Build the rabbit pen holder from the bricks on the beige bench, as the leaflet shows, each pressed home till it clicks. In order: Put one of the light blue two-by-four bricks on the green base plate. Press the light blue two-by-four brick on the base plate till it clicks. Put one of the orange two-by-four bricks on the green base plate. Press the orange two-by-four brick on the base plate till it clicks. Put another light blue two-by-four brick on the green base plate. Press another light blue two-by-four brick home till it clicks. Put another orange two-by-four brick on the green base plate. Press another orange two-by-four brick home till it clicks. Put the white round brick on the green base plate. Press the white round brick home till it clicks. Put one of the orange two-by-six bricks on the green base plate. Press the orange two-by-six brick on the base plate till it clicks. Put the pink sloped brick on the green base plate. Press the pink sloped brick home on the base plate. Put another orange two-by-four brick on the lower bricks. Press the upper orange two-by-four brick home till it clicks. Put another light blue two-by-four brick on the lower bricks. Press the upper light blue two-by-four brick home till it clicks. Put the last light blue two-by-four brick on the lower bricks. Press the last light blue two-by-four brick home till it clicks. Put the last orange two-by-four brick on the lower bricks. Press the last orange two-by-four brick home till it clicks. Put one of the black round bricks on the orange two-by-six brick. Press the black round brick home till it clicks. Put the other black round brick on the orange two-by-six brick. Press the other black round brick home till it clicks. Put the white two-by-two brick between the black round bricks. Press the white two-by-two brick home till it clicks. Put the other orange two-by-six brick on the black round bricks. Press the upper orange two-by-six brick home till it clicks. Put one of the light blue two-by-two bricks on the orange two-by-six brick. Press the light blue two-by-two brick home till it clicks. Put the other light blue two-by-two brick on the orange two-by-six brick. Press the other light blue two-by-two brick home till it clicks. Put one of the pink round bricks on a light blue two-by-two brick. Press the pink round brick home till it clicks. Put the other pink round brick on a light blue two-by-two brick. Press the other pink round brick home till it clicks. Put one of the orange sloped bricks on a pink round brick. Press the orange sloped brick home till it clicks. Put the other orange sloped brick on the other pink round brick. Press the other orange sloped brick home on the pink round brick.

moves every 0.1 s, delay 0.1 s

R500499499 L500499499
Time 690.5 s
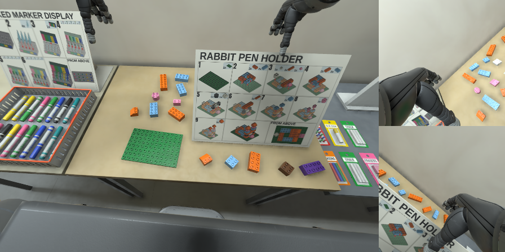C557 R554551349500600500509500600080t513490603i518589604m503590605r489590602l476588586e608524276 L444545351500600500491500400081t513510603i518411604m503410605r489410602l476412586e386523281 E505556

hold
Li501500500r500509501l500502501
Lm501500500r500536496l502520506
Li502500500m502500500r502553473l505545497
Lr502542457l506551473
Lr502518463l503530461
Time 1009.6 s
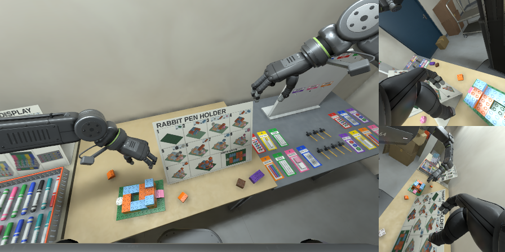C552 R552570330500600500400500507051t513508605i520571605m506571605r492534555l482533550e617546273 L459617306495600501401495515052t513493605i520429606m505428605r492466555l482467550e378550274 E500552

L526444516499520497500
L521455513499516497500
L516467510499511498500
L509481505499506499500
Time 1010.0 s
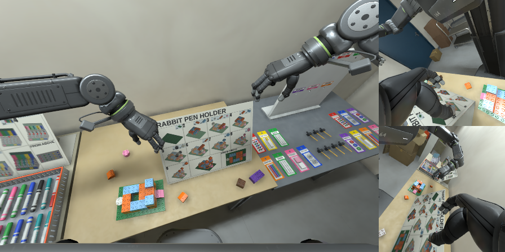C552 R552569330500600500400500507051t513508605i520571605m506571605r492534555l482533550e617546273 L467599311499600501407499538052t513493605i520429606m505428605r492466555l482467550e385543283 E500552

L504490502
hold
hold
hold
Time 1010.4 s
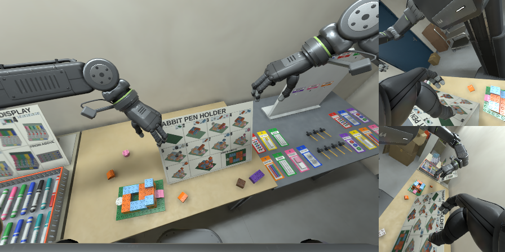C552 R552569330500600500400500507051t513508605i520571605m506571605r492534555l482533550e617546273 L469594313499600500409500542052t513493605i520429606m505428605r492466555l482467550e387542286 E500552

hold
B503500500
B510500500
B521501501
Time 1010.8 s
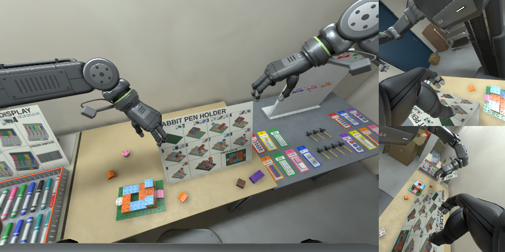C552 R552569330500600500400500507051t513508605i520571605m506571605r492534555l482533550e617546273 L469594313499600500409500542052t513493605i520429606m505428605r492466555l482467550e387542286 E500552

B532501501
B540501501
B546501501
B549501502
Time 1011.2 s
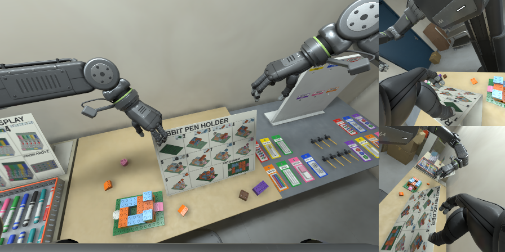C552 R552570330500600500400500507051t513508605i520571605m506571605r492534555l482533550e617546271 L469594313499600500409500542052t513493605i520429606m505428605r492466555l482467550e388542284 E500552

B548501502
B545502501
B540502501
B532501501
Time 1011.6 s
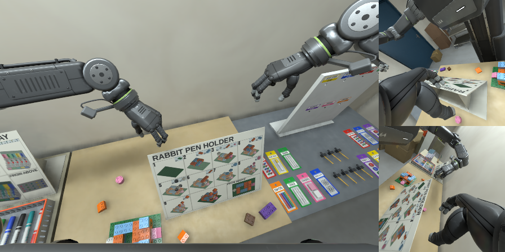C552 R552570329500600500400500507051t513508605i520571605m506571605r492534555l482533550e617546270 L469594312499600499409500542052t513493605i520429606m505428605r492466555l482467550e387542283 E500552

B522500501
B511500501
hold
hold
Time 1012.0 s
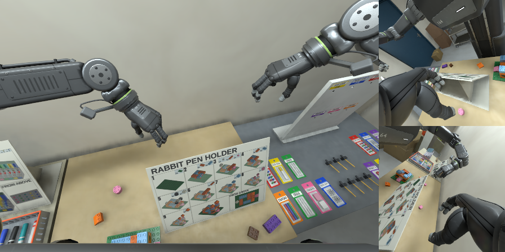C552 R552570329500600500400500507051t513508605i520571605m506571605r492534555l482533550e617546271 L469594312499600499409500542052t513493605i520429606m505428605r492466555l482467550e387541284 E500552

hold
hold
hold
hold
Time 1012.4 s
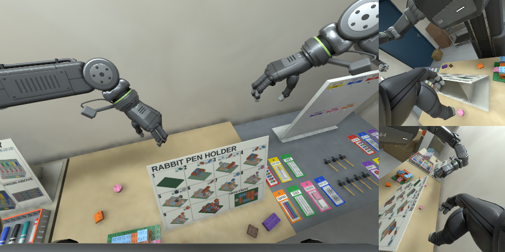C552 R552569330500600500400500507051t513508605i520571605m506571605r492534555l482533550e617546273 L469594313499600500409500542052t513493605i520429606m505428605r492466555l482467550e388542286 E500552

hold
hold
L505516502500504500500
L511534508500508500500
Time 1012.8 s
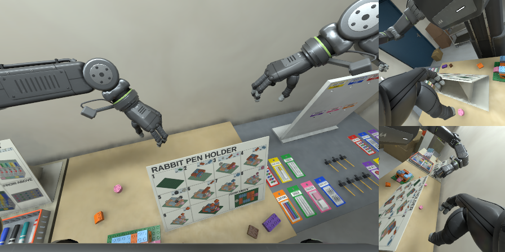C552 R552569330500600500400500507051t513508605i520571605m506571605r492534555l482533550e617546273 L469594313499600500409500542052t513493605i520429606m505428605r492466555l482467550e387542286 E500552

L517551513500512500500
L520560515500515500500e532527531
Re499501502 L521565515501518500500e538531532
L522567514501520500500e542535530
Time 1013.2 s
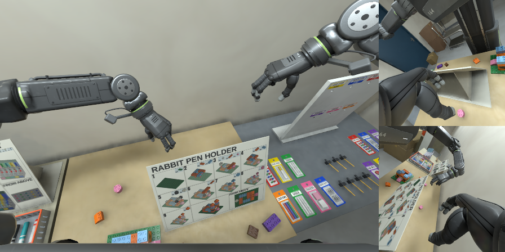C552 R552569330500600500400500507051t513508605i520571605m506571605r492534555l482533550e617546273 L475610317499600499416500554052t513493605i520429606m505428605r492466555l482467550e394548293 E500552

L522567514501520499500e547539528
L522568515501520499500e550540524
L522568515502520499500
L521568515502520500500
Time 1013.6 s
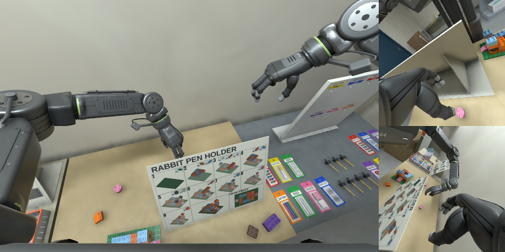C552 R552569330500600500400500507051t513508605i520571605m506571605r492534555l482533550e617546273 L482632322500600499431501572052t513493605i520429606m505428605r492466555l482467550e409560303 E500552

L520567513502518500500
L517563511501516500500e557541504
L512552507501512500500e546532499
L506539504
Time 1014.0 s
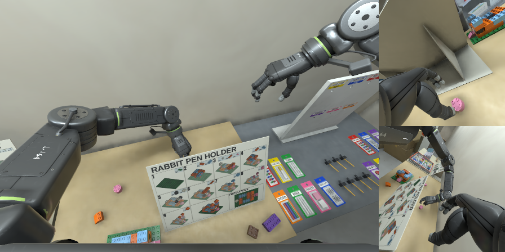C552 R552570330500600500400500507051t513508605i520571605m506571605r492534555l482533550e617546273 L488654327500600499446501584052t513493605i520429606m505428605r492466555l482467550e427575306 E500552

L502523501502504500500
hold
L499504499
L499501499
